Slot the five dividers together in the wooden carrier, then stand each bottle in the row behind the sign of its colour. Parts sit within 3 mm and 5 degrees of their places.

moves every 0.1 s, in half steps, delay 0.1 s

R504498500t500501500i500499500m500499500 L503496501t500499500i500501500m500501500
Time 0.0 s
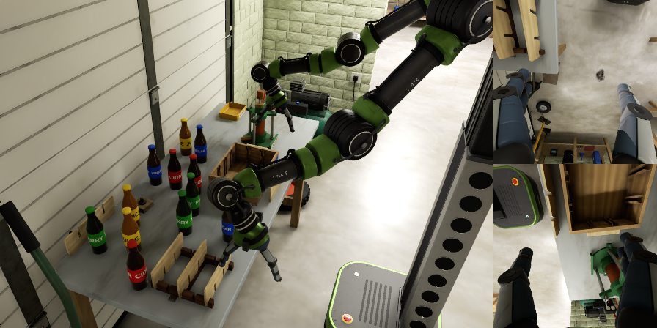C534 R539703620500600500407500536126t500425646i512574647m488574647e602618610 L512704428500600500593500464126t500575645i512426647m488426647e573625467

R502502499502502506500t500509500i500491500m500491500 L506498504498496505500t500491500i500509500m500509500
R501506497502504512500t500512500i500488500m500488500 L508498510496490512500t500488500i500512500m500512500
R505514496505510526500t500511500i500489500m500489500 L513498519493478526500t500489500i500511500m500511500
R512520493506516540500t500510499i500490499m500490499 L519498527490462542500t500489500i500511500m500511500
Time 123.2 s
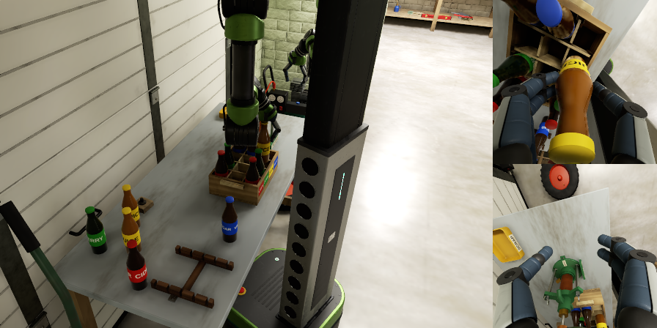C534 R570701736500600500588500453068t500457645i512542647m488542647e581645641 L526709602499600500600501500046t500532645i512469646m488469646e505651515

L502506499
L503522501500498500500
L503550501
L503578501
L502600499
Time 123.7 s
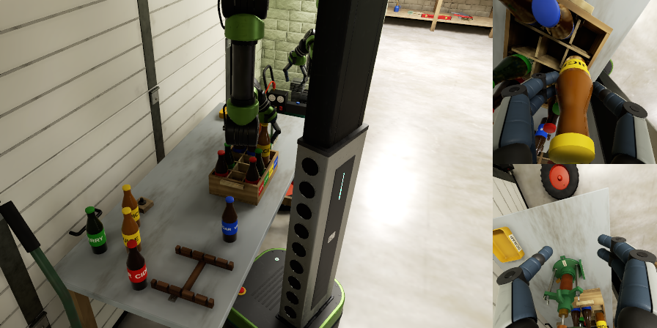C534 R570701736500600500588500453068t500457645i512542647m488542647e581645641 L527714602499600500600501501046t500532644i512469646m488469646e505651516

L501608497
L500594496
L500570496
L499538498
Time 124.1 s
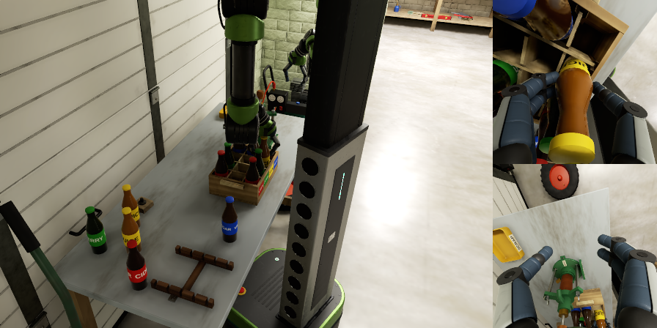C534 R570701736500600500588500453068t500457645i512542647m488542647e581645641 L527730603499600500600501501046t500532645i512469646m488469646e505651520

L499516498
hold
hold
hold
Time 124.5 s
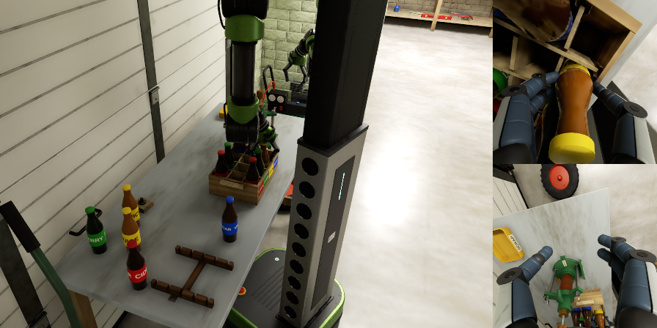C534 R570701736500600500588500453068t500457645i512542647m488542647e581645641 L527733603499600500600501501046t500532644i512469646m488469646e505651520

hold
L500500496500502500500t500480495i500516496m500517496
Lt500493499i500506499m500506499
Lt500501500i500499500m500499500
L501498497500502500500t500502500i500498500m500498500
L501488497t500502500i500498500m500498500
L499474498
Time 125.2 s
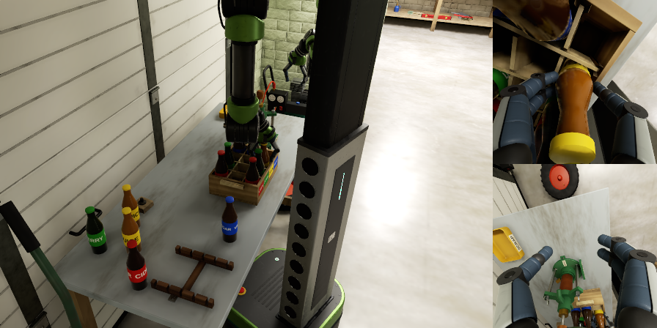C534 R570701736500600500588500453068t500457645i512542647m488542647e581645641 L527733603499600500600501500050t500534645i512467646m488466646e505651520

L499452498
L499432498
L499406496500498500500i500499500
L496388495500494500500t500501500
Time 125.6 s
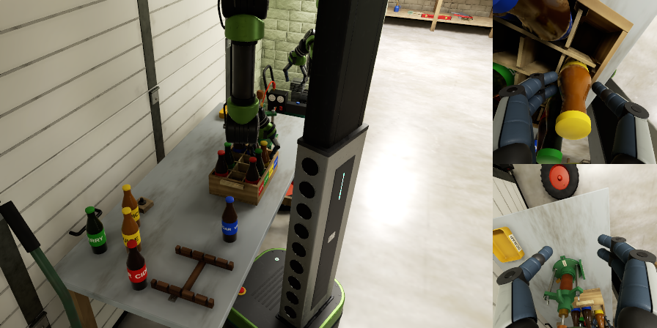C534 R570701736500600500588500453068t500457645i512542647m488542647e581645641 L527726603499600500600501500051t500535645i512466646m488466646e505651518

L488382490500490500500
L479392482500486500500t500501501m500499500
L459414470500482500500
L437440457500478500500
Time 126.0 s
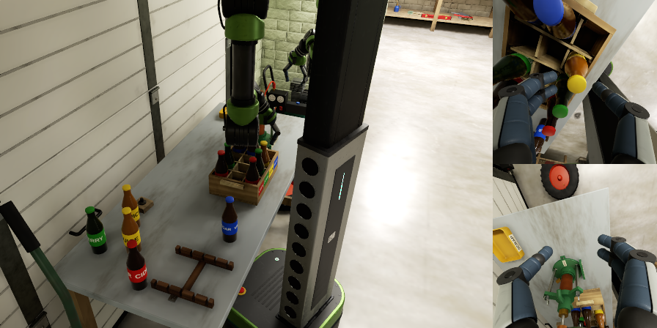C534 R570701736500600500588500453068t500457645i512542647m488542647e581645641 L525709602499600500600501505053t500536645i512466646m488466646e505650513

L412464441500472500500
L390480428500466500500
L372490415498460501500
L363496408498456501500
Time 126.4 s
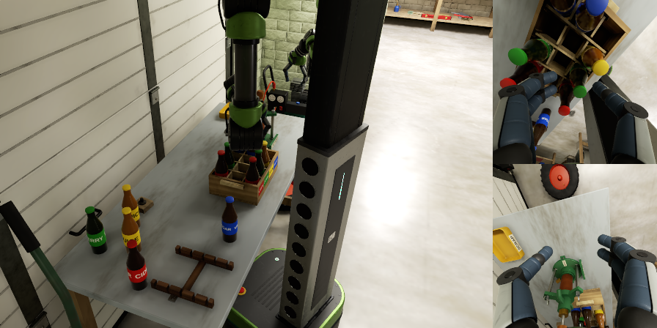C534 R570701736500600500588500453068t500457645i512542647m488542647e581645641 L511703593500600500598500520053t500536646i512466646m488465646e510648503

L361500407498452501500
L361500407498450501500
L361500409499450503500
L359500407499448503500
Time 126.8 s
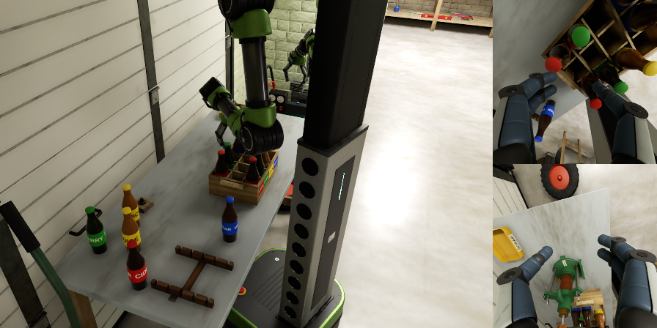C534 R570701736500600500588500453068t500457645i512542647m488542647e581645641 L490702580501600500590499544053t500536646i512466646m488465646e524646502

L356502406499446503500
L356502404499444503500
L353502403499444503500
L352502401499444503500
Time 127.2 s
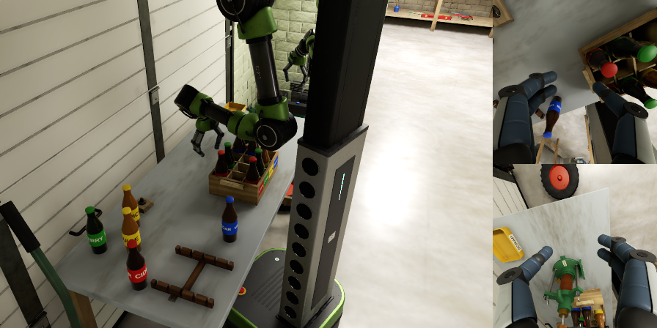C534 R570701736500600500588500453068t500457645i512542647m488542647e581645641 L468702566501600500574499567053t500536646i512466646m488465646e529647514

L350500402499446503500
L350500402498446501500
L350500402498448501500
L350500402498448501500
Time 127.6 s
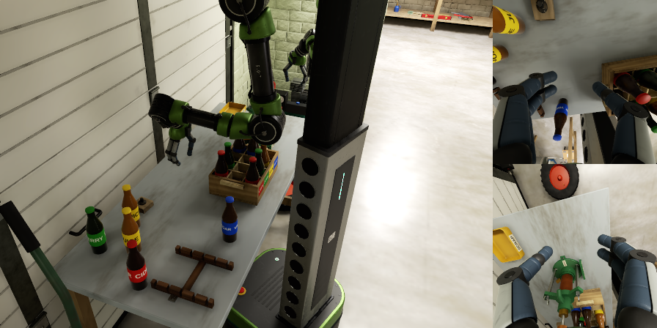C534 R570701736500600500588500453068t500457645i512542647m488542647e581645641 L445702552501600501551499586053t500536646i512466646m488465646e519650524

L352500401498452501500
L356500404498454501500
L367502411499460503500
L381504421499466503500
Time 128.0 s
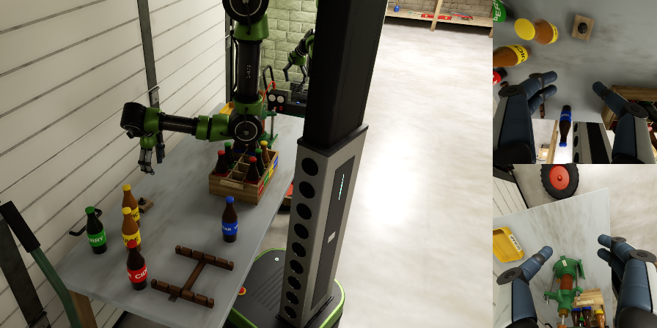C534 R570701736500600500588500453068t500457645i512542647m488542647e581645641 L422703538501600500528499596053t500536646i512466646m488465646e501651525

L403512436499474503500
L426520451498480501500
L454534468498486501500
L474542482498488501500
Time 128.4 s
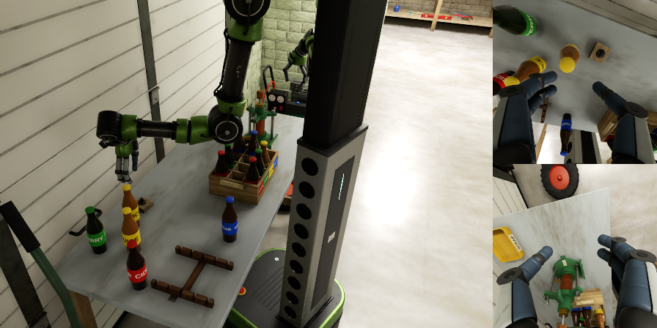C534 R570701736500600500588500453068t500457645i512542647m488542647e581645641 L407705528501600500513500599053t500536646i512466646m488465646e489650523

L491536493
hold
L501508497501498502500
hold
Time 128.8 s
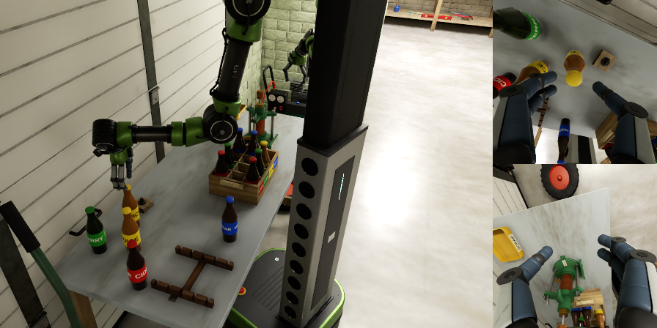C534 R570701736500600500588500453068t500457645i512542647m488542647e581645641 L405710527501600500509500600053t500536646i512466646m488465646e488649523

hold
hold
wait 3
L501498502
hold
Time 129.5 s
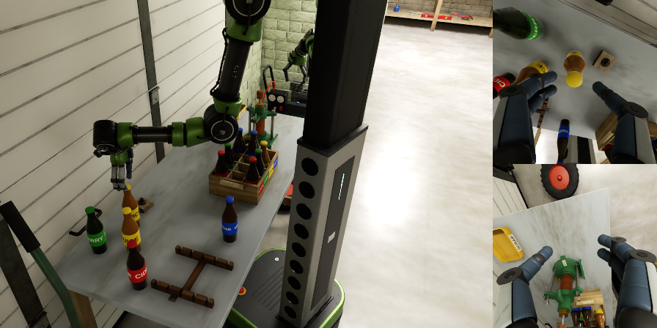C534 R570701736500600500588500453068t500457645i512542647m488542647e581645641 L405710527500600500509500600053t500536646i512466646m488465646e488650523

hold
hold
L501500497
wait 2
L502546495t500502500i500498500m500498500
L502592495
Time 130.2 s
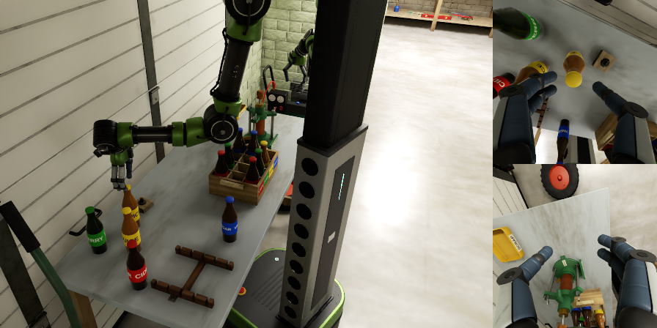C534 R570701736500600500588500453068t500457645i512542647m488542647e581645641 L405710527500600500509500600053t500536646i512466646m488465646e488649523

L502634495
L502642495
L503610497
L501568497
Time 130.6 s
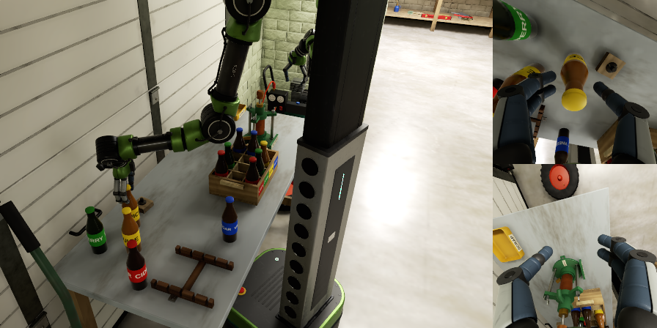C534 R570701736500600500588500453068t500457645i512542647m488542647e581645641 L405729526501600500509500600057t500538646i512464646m488463646e484649522

L502530499
hold
L502502499
hold
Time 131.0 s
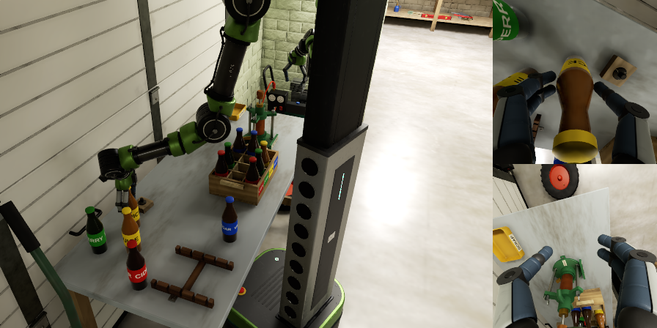C534 R570701736500600500588500453068t500457645i512542647m488542647e581645641 L405735526500600500509500600057t500538646i512464646m488463646e483648522

hold
L501502497t500496500i500504500m500504500
Lt500495500i500505500m500505500
L501502497t500495500
